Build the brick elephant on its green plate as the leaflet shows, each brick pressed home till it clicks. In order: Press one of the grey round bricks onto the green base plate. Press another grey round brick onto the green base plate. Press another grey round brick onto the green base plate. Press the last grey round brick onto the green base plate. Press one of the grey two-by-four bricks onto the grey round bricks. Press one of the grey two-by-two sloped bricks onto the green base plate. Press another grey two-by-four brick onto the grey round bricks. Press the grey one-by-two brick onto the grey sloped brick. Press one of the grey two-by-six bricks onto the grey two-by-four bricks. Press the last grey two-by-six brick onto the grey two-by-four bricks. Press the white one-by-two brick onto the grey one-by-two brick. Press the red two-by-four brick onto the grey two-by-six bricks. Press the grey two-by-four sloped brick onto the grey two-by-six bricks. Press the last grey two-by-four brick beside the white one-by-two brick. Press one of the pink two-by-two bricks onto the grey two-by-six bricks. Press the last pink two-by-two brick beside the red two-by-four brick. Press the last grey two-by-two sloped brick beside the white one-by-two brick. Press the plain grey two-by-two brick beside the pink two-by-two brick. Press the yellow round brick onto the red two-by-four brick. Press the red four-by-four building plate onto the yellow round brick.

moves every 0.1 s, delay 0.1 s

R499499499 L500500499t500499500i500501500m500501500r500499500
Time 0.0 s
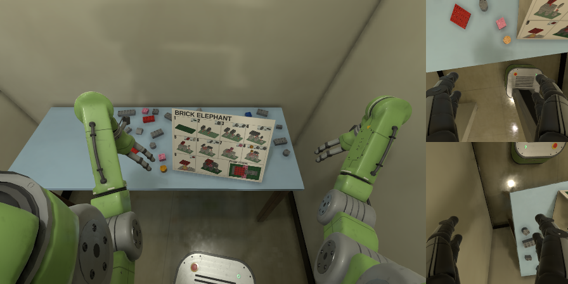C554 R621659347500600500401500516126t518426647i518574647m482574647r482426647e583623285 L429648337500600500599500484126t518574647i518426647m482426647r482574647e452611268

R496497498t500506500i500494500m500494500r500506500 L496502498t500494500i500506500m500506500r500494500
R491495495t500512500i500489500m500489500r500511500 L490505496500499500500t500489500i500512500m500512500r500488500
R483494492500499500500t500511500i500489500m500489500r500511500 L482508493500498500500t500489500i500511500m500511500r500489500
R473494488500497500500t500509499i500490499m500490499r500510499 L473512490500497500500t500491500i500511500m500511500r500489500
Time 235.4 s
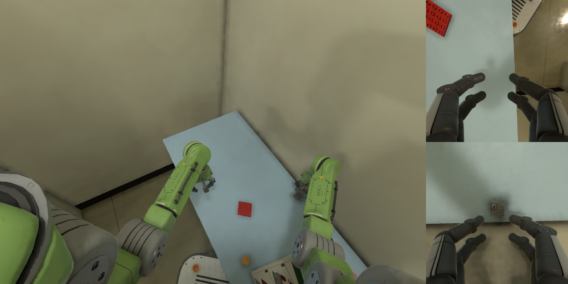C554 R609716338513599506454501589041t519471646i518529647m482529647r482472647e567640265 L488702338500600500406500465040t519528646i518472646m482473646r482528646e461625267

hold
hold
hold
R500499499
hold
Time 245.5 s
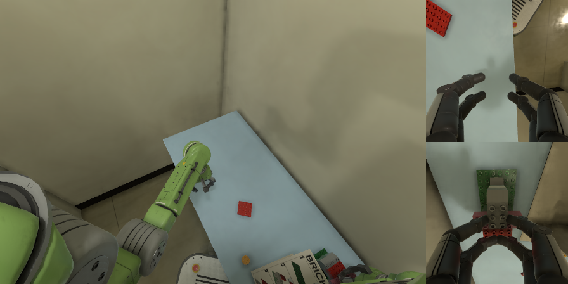C554 R620707254493599513411499454025t519481646i518522646m482505641r482495641e549639238 L488702339500600500406500465040t519528646i518472646m482473646r482528646e461625268

R499500499500499500500t500515495i500478492m500489495r500511495
Rt500499500i500499500m500499500r500501500
Ri500501500m500501500r500499500
Rt500499500i500501500m500501500r500499500
R500500500t500499500i500501500m500501500r500499500
R500499500t500498500i500502500m500502500r500498500
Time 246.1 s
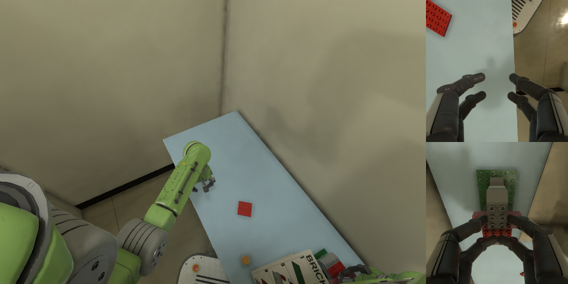C554 R620707254492599513412499453030t519478647i518524647m482507642r482493642e549639238 L488702339500600500406500465040t519528646i518472646m482473646r482528646e461625268

R500497499t500492499i500508499m500514502r500485502
R500494500t500487500i500514500m500523504r500477504
R499490503t500484500i500517500m500527504r500473504
R498487508t500490500i500510500m500520502r500481502
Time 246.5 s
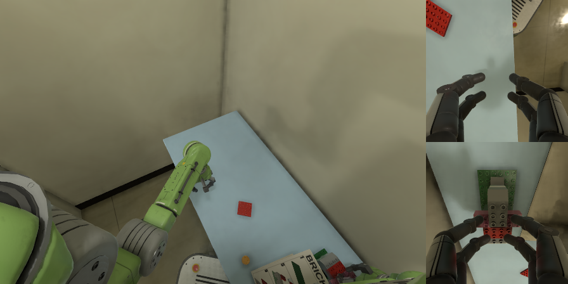C554 R620705255493599513412499453051t519468646i518534647m482524645r482476645e549639238 L488702339500600500406500465040t519528646i518472646m482473646r482528646e461625268

R497485519i500503500r500489501
R495485531m500505500r500495500
R491490542r500497500
R488496549500499500500
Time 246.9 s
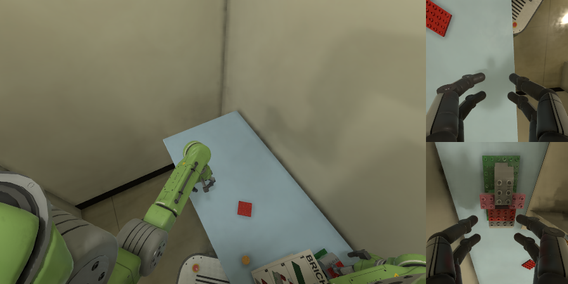C554 R619699265493599512412499453064t519460646i518540647m482539646r482461647e549638237 L488702339500600500406500465040t519528646i518472646m482473646r482528646e461625268

R484503552500498500500m500501500
R480508551500497500500
R476512548501497500500
R473514546501497499500
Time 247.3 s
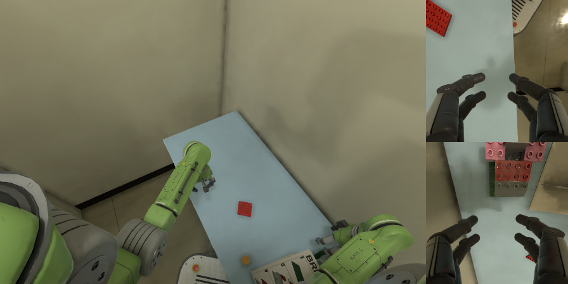C554 R611701288493599510413499450064t519460646i518540647m482540646r482460646e552639237 L488702339500600500406500465040t519528646i518472646m482473646r482528646e461625268

R468516542501497499500
R464516538501497500500
R458515531501497500500
R452512523501497500500
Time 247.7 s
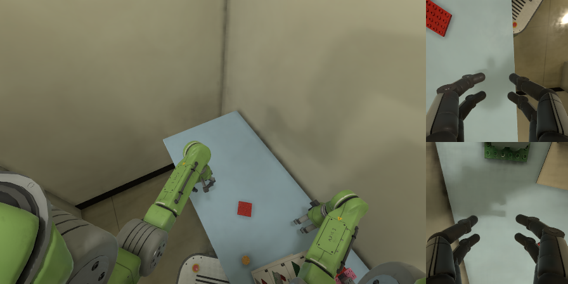C554 R596708306493599509416499446064t519460646i518540647m482540646r482460646e554641238 L488702338500600500406500465040t519528646i518472646m482473646r482528646e461625268

R448509512500497500500
R445506502500497500500
R445503493501497500500
R446502485501497500500
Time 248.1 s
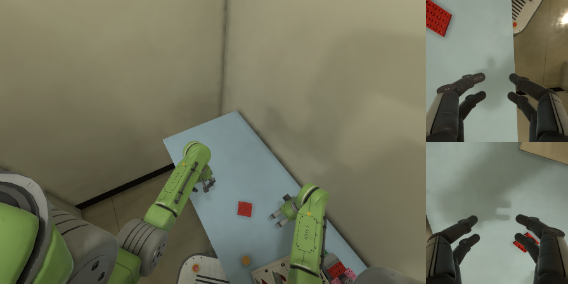C554 R574712310494600508418500443064t519460646i518540647m482540646r482460646e552642233 L488702338500600500406500465040t519528646i518472646m482473646r482528646e461625267

R448501479500496501500
R450500474500496501500
R453502469499497501500
R457504464499497501500
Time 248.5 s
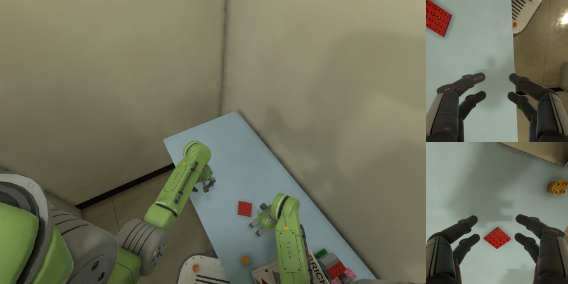C554 R552712300495600508421501438064t519460646i518540647m482540646r482460646e553640221 L489702339500600500406500465040t519528646i518472646m482473646r482528646e462625268

R463507458
R468509455500498501500
R476511458
R483511463
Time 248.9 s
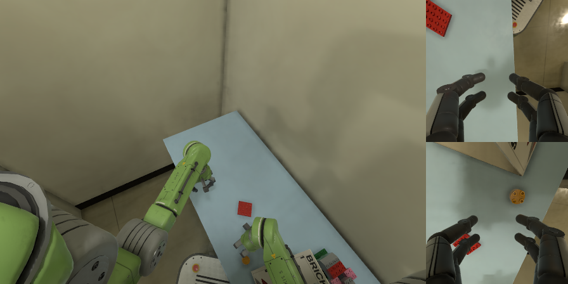C554 R536715283495600507423501436064t519460646i518540647m482540646r482460646e563637209 L489702339500600500406500465040t519528646i518472646m482473646r482528646e462625268

R490509472
R494507481
R497504490
hold
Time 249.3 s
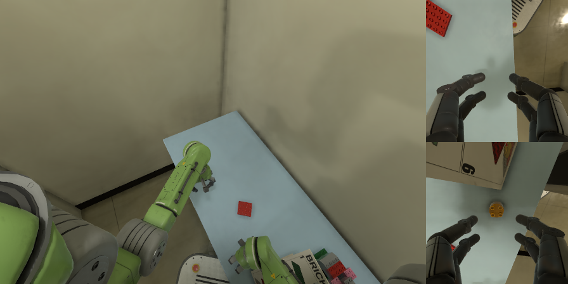C554 R532719272495600507423500436064t519460646i518540647m482540646r482460646e573634205 L488702339500600500406500465040t519528646i518472646m482473646r482528646e461625268

hold
R500506500t500503500i500497500m500497500r500503500
R501513500t500508500i500492500m500492500r500508500
R501517500t500512500i500488500m500488500r500512500
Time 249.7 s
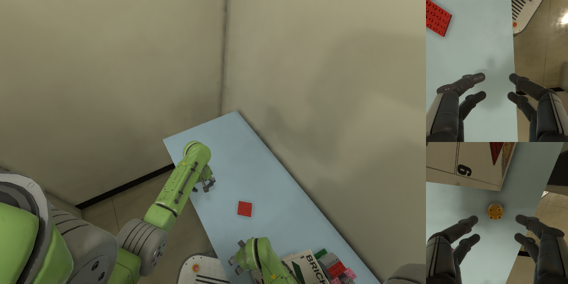C554 R533721272494600507423500436061t519462646i518539647m482538646r482461646e574635205 L489702339500600500406500465040t519528646i518472646m482473646r482528646e461625268

R501517499t500512500i500488500m500488500r500512500
R501513500t500512500i500488500m500488500r500512500
R500507500t500501500i500498500m500499500r500502500
R500503499t500507498i500488497m500489497r500512497
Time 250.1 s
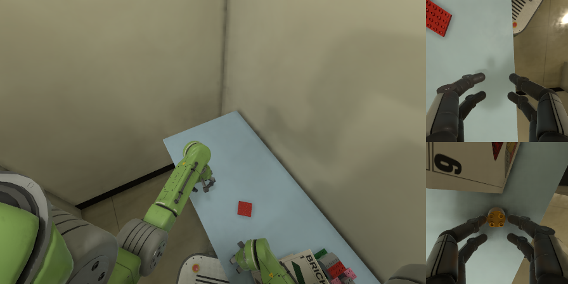C554 R533727272494600507423500436031t519477646i518525647m482524646r482475647e572636206 L488702339500600500406500465040t519528646i518472646m482473646r482528646e461625268

Rt500517494i500474490m500475491r500525491
Rt500527489i500463482m500464483r500536483
Rt500526488i500464481m500472485
R500499501t499527488i500463481m500481490r500519490
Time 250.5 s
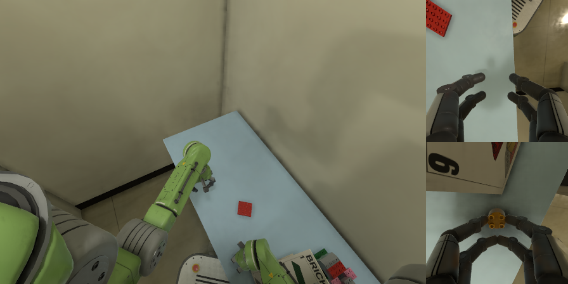C554 R533728272494600507423500436025t519480646i518521646m482505640r482495640e572636206 L489702339500600500406500465040t519528646i518472646m482473646r482528646e461625268

R501494505
R502489510t500527488i500462481m500481490
R505483518500501500500r500519489
R509477526
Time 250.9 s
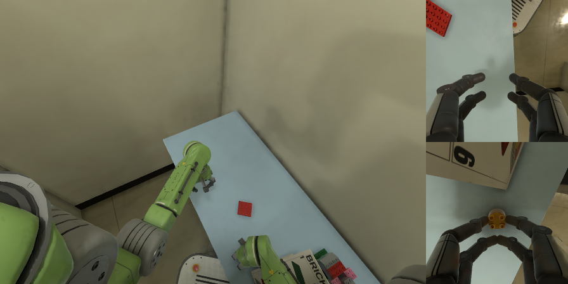C554 R534725275494600506423500436025t518480646i518521646m482505641r482495641e570636206 L488702339500600500406500465040t519528646i518472646m482473646r482528646e461625268

R514474534
R519473539
R525474539500501499500
R531478538500503499500
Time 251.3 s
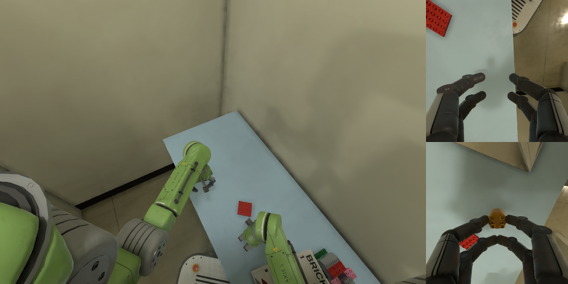C554 R541713291493600507423499437025t519480646i518521646m482505641r482495641e560638211 L489702339500600500406500465040t519528646i518472646m482473646r482528646e462625268

R539483534500504499500e484501530 Le500501500
R545488529500503499500
R549493521500503499500
R552497514500504499500
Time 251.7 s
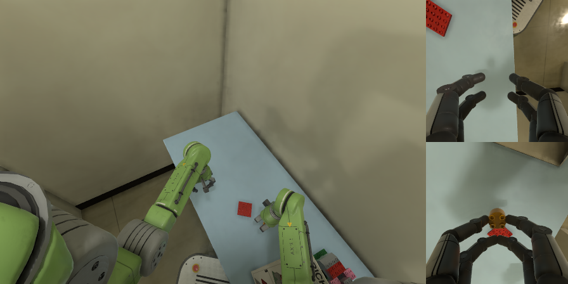C554 R558708305494600507420499440025t519480646i518521646m482505641r482495641e552640223 L489703339500600500406500465040t519528646i518472646m482473646r482528646e462627268

R553500507500504499500
R554501500500503498500
R553500491500503498500
R552499483500504499500
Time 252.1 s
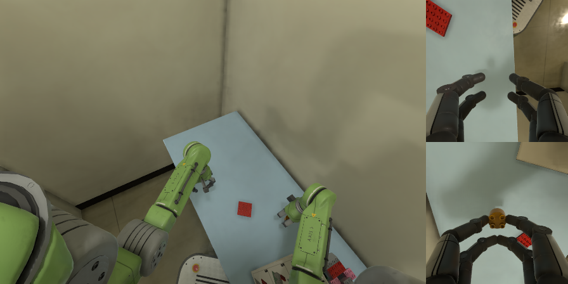C554 R582708307494600508417499444025t519481646i518521646m482505641r482495641e551641233 L488703338500600500406500465040t519528646i518472646m482473646r482528646e461627267

R549498475500504499500
R545496468499503498500
R538494462499503498500
R532493457499504499500
